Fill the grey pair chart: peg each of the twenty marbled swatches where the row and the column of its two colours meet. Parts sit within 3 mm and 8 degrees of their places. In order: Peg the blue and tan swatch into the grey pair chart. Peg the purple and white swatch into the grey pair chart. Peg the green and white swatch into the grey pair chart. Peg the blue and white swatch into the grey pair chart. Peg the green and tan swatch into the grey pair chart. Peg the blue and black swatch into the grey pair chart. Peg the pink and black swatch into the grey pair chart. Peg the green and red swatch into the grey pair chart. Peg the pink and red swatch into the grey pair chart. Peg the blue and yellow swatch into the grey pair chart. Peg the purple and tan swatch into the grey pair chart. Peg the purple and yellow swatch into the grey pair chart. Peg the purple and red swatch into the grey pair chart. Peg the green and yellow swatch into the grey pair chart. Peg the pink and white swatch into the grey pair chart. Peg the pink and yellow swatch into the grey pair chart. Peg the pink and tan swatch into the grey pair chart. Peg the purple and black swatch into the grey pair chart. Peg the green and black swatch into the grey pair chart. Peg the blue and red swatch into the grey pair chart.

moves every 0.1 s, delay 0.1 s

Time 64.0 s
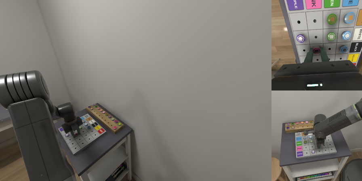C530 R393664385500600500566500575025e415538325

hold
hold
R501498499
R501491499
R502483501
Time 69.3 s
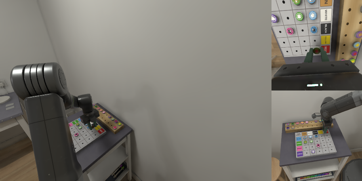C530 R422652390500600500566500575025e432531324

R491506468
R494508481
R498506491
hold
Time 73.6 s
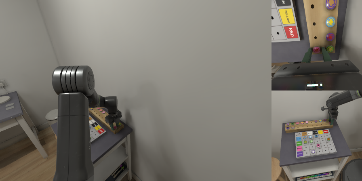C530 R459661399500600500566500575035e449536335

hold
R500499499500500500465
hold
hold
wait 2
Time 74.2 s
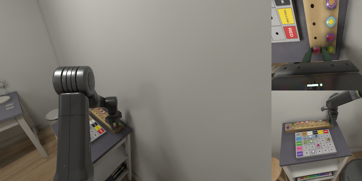C530 R459661399500600500566500575030e449536335

hold
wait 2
R500490499
R498481497
R489477491
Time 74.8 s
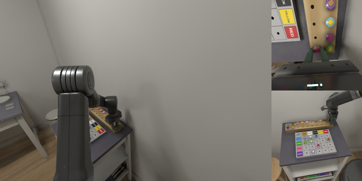C530 R459659399500600500566500575025e449536335

R477480485
R465487478
R456495473
R453499471
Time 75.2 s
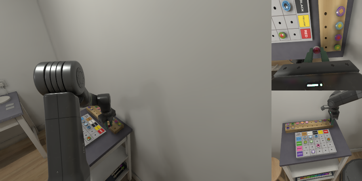C530 R448652392500600500566500575025e445530326

R452499470
R453499470
R453499471
R454500471
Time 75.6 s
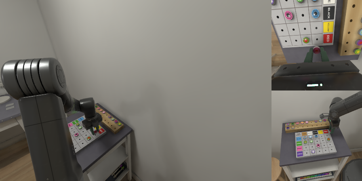C530 R425652379500600500566500575025e434526316

R458502473
R469506480
R481509487
R491506494
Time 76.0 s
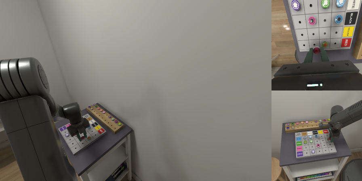C530 R412654370500600500566500575025e428525312

hold
hold
hold
hold
R500508499
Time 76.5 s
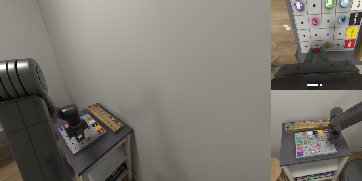C530 R410655370500600500566500575025e427526312

R500515499
R500515499
R501511499
R501509499
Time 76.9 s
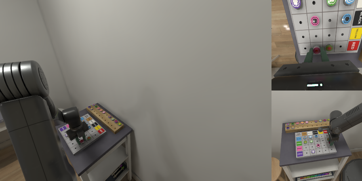C530 R410661369500600500566500575025e425528315

R500509499
R500506499
hold
hold
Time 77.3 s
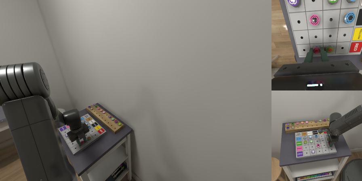C530 R410664370500600500566500575025e424530318

R500500499500500500510
hold
hold
hold
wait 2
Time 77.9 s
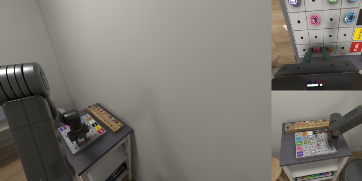C530 R410664369500600500566500575035e423530318

R501494500
R501486500
R504480504
R510477511
R519480522
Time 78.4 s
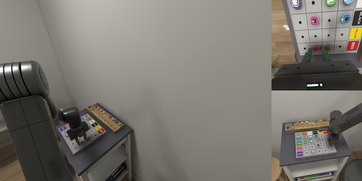C530 R411659371500600500566500575035e426528315

R527488533
R532497539
R533500541
R533499541
